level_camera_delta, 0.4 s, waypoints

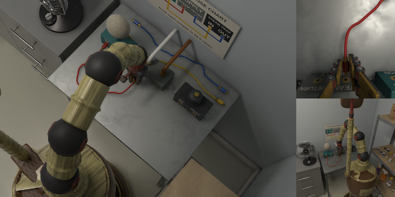R 26 1806 639, 0 100 -1, -78 0 63, 17. Camera 2681, 4 96 29, 100 -5 0

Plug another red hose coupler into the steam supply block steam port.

R509499509500501500483
